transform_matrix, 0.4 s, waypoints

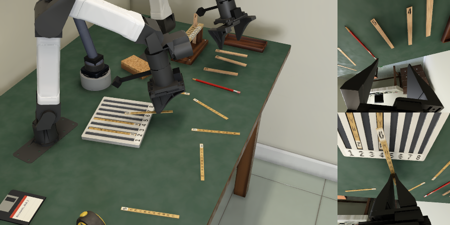R 289 -74 851, 21 14 -97, -59 81 -1, 8. L 336 303 912, 42 -4 -91, 40 91 14, 75. Camera 837 -940 1626, -40 68 -61, 86 51 1
right matrix: -0.782 -0.587 0.210 0.289 -0.569 0.810 0.144 -0.074 -0.255 -0.007 -0.967 0.851; gripper: 0.008
left matrix: -0.816 0.402 0.416 0.336 0.423 0.905 -0.045 0.303 -0.394 0.139 -0.908 0.912; gripper: 0.075

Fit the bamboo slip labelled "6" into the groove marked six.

right matrix: -0.889 -0.384 0.250 0.224 -0.371 0.923 0.098 -0.086 -0.268 -0.006 -0.963 0.848; gripper: 0.003
left matrix: -0.816 0.401 0.416 0.336 0.422 0.905 -0.045 0.303 -0.394 0.139 -0.908 0.912
